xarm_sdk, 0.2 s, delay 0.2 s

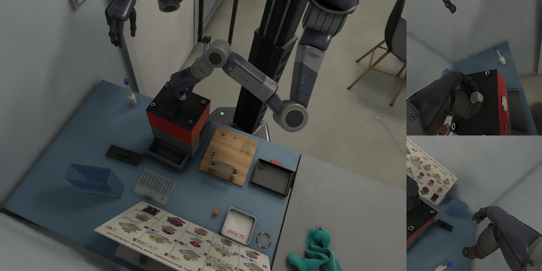R 460 -273 421, 24 9 -97, 91 33 26, 70, tips 15 4 124, 24 89 125, 7 89 125, -10 40 66, -21 39 59. L 419 -49 283, 1 0 -100, -72 69 0, 22, tips 14 -28 124, 24 -64 125, 6 -65 125, -10 -43 56, -22 -42 51. Base. Camera 825 400 1068, -37 -31 -88, -68 73 4
right.set_servo_cartesian([460.2, -273.2, 420.8, 164.9, -0.1, 109.7])
right.set_gripper_position(624)
right.move_thumb(15.2, 3.8, 124.4)
right.move_index(23.9, 89.2, 125.3)
right.move_middle(6.5, 89.3, 125.4)
right.move_ring(-9.7, 40.5, 65.6)
right.move_little(-21.4, 38.8, 59.3)
left.set_servo_cartesian([419.2, -49.2, 282.8, -179.7, 0.6, -133.7])
left.set_gripper_position(192)
left.move_thumb(14.1, -27.7, 124.1)
left.move_index(23.7, -63.7, 124.9)
left.move_middle(5.9, -65.1, 125.1)
left.move_ring(-10.0, -43.1, 55.9)
left.move_little(-21.8, -41.9, 51.0)
base.move(0.0, 0.0, 0.0)

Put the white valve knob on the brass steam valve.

right.set_servo_cartesian([460.5, -273.1, 420.6, 164.9, -0.1, 109.8])
right.set_gripper_position(625)
right.move_thumb(15.3, 3.7, 124.4)
right.move_index(23.9, 89.4, 125.3)
right.move_ring(-9.8, 40.5, 65.8)
right.move_little(-21.2, 38.8, 59.3)
left.set_servo_cartesian([417.7, -48.5, 282.0, -180.5, 0.4, -133.7])
left.set_gripper_position(58)
left.move_thumb(16.6, -49.9, 117.1)
left.move_index(21.8, -52.9, 121.1)
left.move_middle(5.7, -53.2, 120.3)
left.move_ring(-10.4, -42.7, 55.8)
left.move_little(-21.0, -41.3, 51.3)
